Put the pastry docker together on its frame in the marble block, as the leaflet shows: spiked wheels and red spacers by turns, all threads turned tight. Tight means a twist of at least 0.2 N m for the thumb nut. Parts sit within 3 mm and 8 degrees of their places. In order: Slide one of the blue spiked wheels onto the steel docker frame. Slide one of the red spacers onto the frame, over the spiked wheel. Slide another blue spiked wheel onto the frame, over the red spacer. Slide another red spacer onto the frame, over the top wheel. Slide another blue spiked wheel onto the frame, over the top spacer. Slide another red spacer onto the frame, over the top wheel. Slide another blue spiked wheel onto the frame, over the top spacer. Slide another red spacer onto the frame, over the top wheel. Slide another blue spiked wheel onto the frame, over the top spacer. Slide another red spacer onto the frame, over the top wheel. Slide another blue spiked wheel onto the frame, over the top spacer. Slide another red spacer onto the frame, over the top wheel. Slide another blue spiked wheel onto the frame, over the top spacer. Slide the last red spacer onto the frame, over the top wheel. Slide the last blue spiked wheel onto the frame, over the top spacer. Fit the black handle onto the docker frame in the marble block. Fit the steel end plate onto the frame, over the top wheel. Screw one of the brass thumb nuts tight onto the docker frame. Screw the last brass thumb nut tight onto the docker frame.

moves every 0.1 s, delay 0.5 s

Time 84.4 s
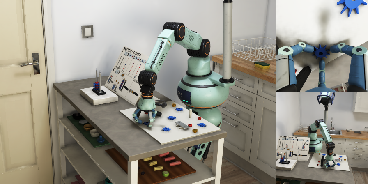C519 R513713721500600500434500425047t500468633i527515633m473515632e550603784

Rt500502499i496498498m504498498
hold
R500495500
R500485500
R500473500t500503499i495497499m504497499
R500460500
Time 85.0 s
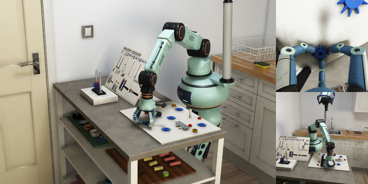C519 R513713721500600500434500425041t500472633i525514633m475514633e550603784

R500455501t500505498i494496498m506497498
R499457502i493496497m507496497
R496461505
R492467510501499499500t500506497i492495496m508495496
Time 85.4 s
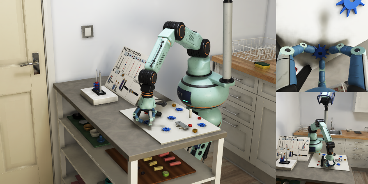C519 R513710721500600500434500425041t500471632i524514631m476514631e551601785

R488472516500498499500
R484477522500497500500
R479481530501493500500
R475486536501489500500
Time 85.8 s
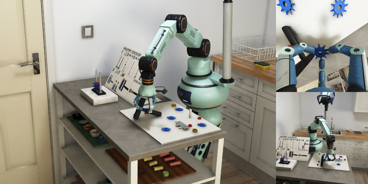C519 R513692722499600500434499425040t500471632i524514632m476514632e553592789

R472490539500486500500
R471491542500484500500
R471492543501483500500
R470492543501483500500
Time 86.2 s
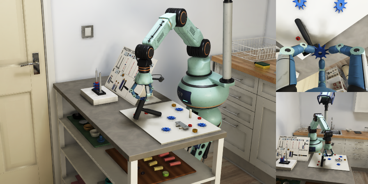C519 R508679728500600500436500423040t500471632i524514632m476514632e553584796

R470492543500483500500
R470492543500483500500
R470492543501483500500
R470492543501483500500
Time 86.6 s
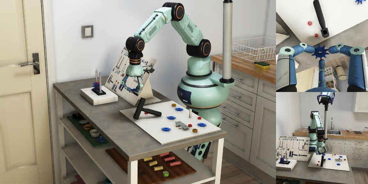C519 R496674745500600499453499412040t500471632i524514632m476514632e549578806

R470492543501483500500
R470492543501484500500
R470492542500484501500
R470493543500483501500
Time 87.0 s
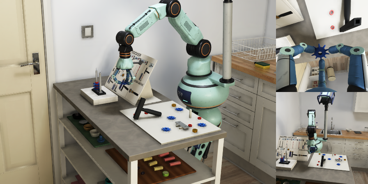C519 R482670764500600499478499403040t500471632i524514632m476514632e544575815

R471492543501483500500
R471492542501483500500
R470492543500483500500
R470493543500484500500
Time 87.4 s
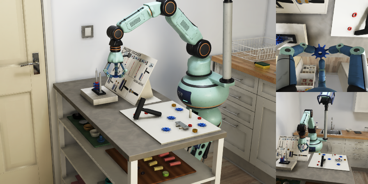C519 R468667783501600500503500400040t500471632i524514632m476514632e539575823

R471493541500488501500
R472493539501492501500
R477494532501495500500
R485496521
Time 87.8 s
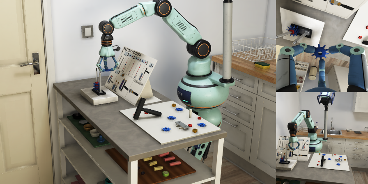C519 R455663802500600500529500404040t500471632i524514632m476514632e533577831

R492498512
R497499505
hold
hold
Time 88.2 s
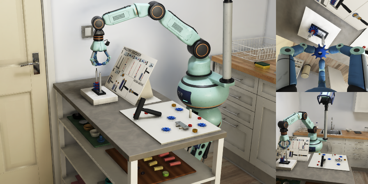C519 R442660820500600500547500412040t500471632i524514632m476514632e525583838

hold
R500500500
hold
hold
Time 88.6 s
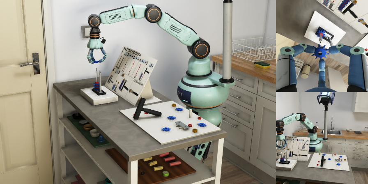C519 R437658826501600500548500412040t500471632i524514632m476514632e522587841

R502509503
R504519506
R504525506
R503527504
R502523502
R500517501
R500516500
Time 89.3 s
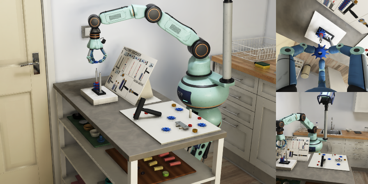C519 R438660827500600500548500412040t500471632i524514632m476514632e522587841

R500520500500501501500
R501528500
R500534500
R500530500
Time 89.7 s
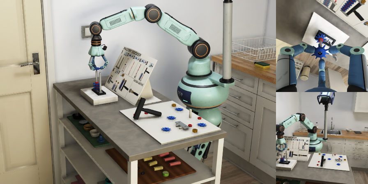C519 R439671829500600500548500412040t500471632i524514632m476514632e522587841

R500520500
R500510500
hold
hold
